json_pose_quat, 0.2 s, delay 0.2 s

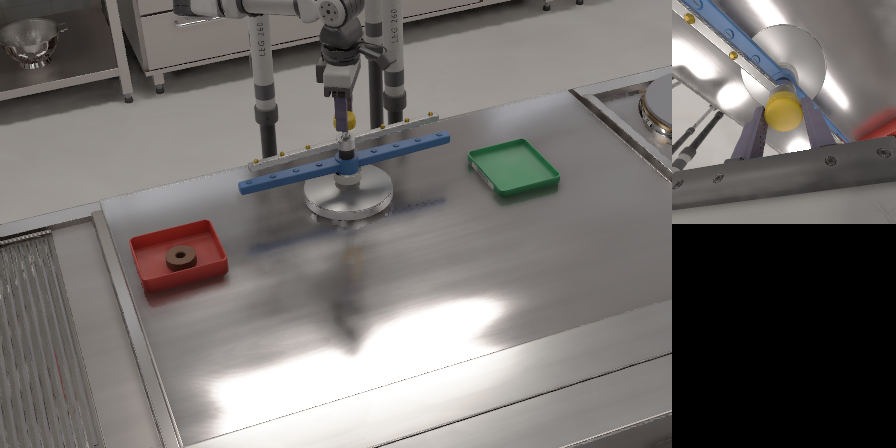R 706 -36 171, -1 -1 -100, 95 -31 -1, 39. Camera 2325 -223 1152, -80 8 -60, 13 99 -4
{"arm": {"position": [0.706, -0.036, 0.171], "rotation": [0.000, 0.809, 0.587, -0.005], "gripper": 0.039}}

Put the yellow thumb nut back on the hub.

{"arm": {"position": [0.705, -0.036, 0.166], "gripper": 0.026}}
